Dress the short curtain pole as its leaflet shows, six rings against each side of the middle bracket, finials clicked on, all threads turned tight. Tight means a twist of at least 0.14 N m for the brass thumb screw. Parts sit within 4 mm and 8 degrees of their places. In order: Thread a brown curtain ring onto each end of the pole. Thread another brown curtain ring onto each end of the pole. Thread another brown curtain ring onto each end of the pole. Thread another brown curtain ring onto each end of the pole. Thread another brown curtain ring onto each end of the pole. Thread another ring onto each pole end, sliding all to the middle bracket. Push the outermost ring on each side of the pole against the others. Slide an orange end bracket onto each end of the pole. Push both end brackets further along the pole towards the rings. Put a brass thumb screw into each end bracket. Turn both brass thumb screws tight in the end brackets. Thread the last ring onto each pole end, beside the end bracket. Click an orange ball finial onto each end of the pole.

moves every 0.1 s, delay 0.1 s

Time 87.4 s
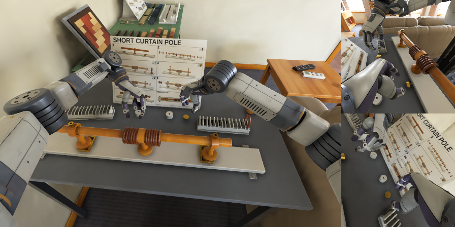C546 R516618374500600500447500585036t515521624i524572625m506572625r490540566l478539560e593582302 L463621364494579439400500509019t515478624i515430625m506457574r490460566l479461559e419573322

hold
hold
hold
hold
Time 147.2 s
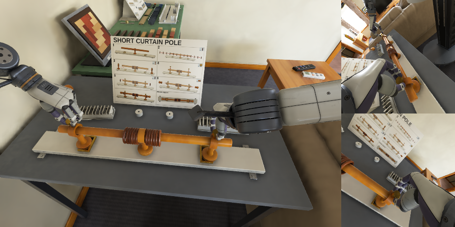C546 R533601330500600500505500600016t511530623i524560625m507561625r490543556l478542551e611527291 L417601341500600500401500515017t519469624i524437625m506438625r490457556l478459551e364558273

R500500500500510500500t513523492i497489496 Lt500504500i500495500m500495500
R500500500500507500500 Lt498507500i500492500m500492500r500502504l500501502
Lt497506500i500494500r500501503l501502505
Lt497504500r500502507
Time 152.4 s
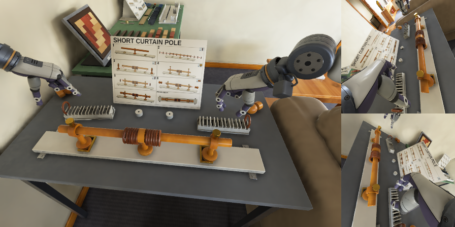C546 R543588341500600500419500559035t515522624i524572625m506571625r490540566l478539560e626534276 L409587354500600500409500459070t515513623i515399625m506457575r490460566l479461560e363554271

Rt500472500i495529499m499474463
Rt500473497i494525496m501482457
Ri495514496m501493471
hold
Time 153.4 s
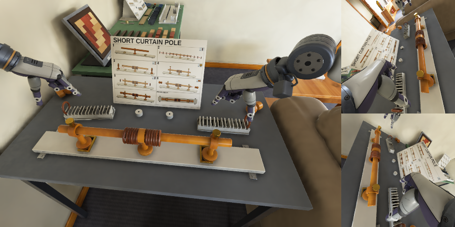C546 R543588341500600500419500559070t515488623i516602625m506544575r490540566l478539560e626534276 L409587354500600500409500459070t515512623i515399625m506457574r490460566l479461560e363554271

R521508514501491502500t501516496i500490500 L486508518499507504500t500485498
R523510516501489502500t500512489 L484509520499508504500t500489492i500510490
R524510517500489502500t501511485i500494490 L483510522499508504500t500488484i500512482
R523510517500489502500t501511487i500490483 L482510522499508505500t500490486i501511484
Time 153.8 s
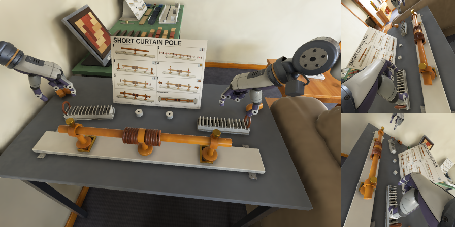C546 R550590346498600501413498550044t516508619i515590626m506544574r490540566l478539560e627539275 L404590360496600499406496467045t516494621i515412624m506457574r490460566l479461560e365555278

R524510517501489502500t501513492i500490483 L482510522499509505500t500489490i501509491
R524510517501488502500t500510497i501491490e497510507 L483510522499509505500t501489496i502510498
R525510517501489502500t501511499i502489497e496508508 L483510522499509505500t501490499i501512500
R524509517501489502500i502489500 L482510522499508505500t501496500i500501500
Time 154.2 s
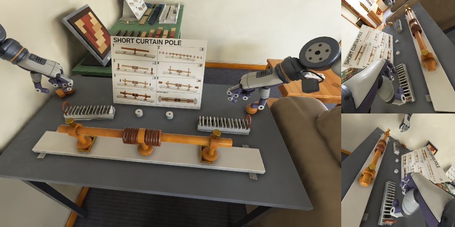C546 R559594352495600501407495536023t517522606i516577608m506544574r490540566l478539560e627544277 L397594368490600499403490477023t516480607i516427608m506457574r490460566l479461560e371556288

R523510517501489502500t500498500i500499499 L482510521499508505500t500497499i500503498m500500498r500499498l500500498
R523511517501489502500t500500499i500497498m500500498r500500498l501500498 L483511521499508505500t501497500i501504500m500499500r500499500l500501500
R522514516501489502500t500498500i500496500m500499500r500501500l501500500 L485515519499508505500t500502499i501506499m500500499r500500499l500500499
R520517515501490502500t500502500i500496501r500500501 L486518518500507504500t500497498i501510497m500500498r500500498l500500498
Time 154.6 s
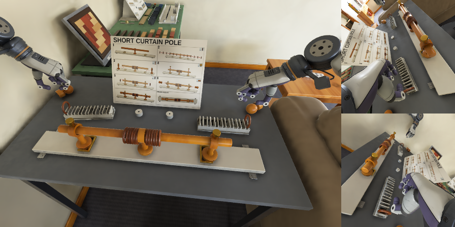C546 R569598360492600501402492520015t517526606i517569606m506544573r490540565l479539559e624549282 L389598378484599499402484490013t517473606i518434607m506456573r490459566l479461559e382556302

R516523511500492501500t500503500i500496501m500500501r500500501l500500501 L489522513500506503500t500499500i500501500m500500501r500500501l500500501
R512526508500495500500t501505499i501496499m500500499r500500499l500500499 L491525510500504503500t500495499i500503499m501500500r500500499l501500500
R507527504500497500500t500502500i500498500m500501500r500500499l500499500 L495527505t500498501i499496502m500500502r500500502l500500502
R503526502t500502499i500496498m500500499l500500499e497509503 L498526503500501501500
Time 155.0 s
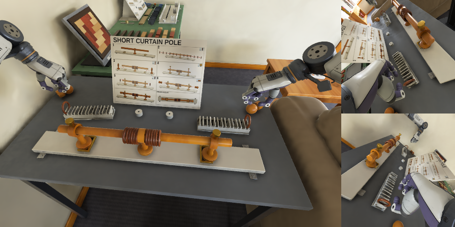C546 R574606363490599501401490511010t517529606i518565608m506543574r490540566l479539559e621553286 L385606382480598500402480496009t517471606i518438607m506457573r490460565l479461559e387557307

R501522501t500499501i500501501m500500501r500500501l500500501e498506502 L500522501l500500501e504507502
R500517500 L500517501
R500510500 L499509500
hold
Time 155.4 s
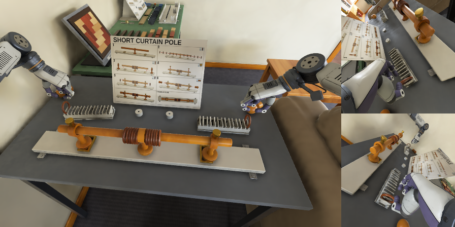C546 R575614364490599501401490510009t518530606i518564608m506543574r490540566l479539560e620556287 L385614383480598500402480497009t517470606i518436608m506457574r490460566l479461560e390560309

hold
hold
L500500500
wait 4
R500508501 L500508500
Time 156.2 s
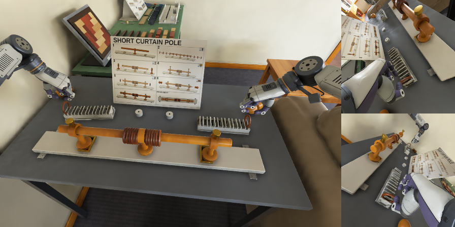C546 R575616364490599501401490510009t518530607i518564608m506543574r490540566l479539560e620557287 L385616383479598500402479497009t517470606i518436608m506457574r490460566l479461560e390561309

R500516501 L500516500
R500521500 L500521500
R500518500 L501518501
R500511500 L500511500
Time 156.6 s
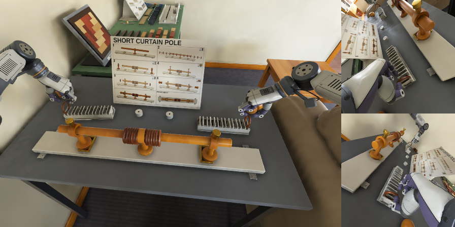C546 R575621364490599501401490510009t518530607i518564608m506543574r490540566l479539560e620559287 L385621383480598500402480497009t517470606i518436608m506457574r490460566l479461560e390563309

L500504500
hold
Rt500505500i500494500 Lt501495500i501505500
hold
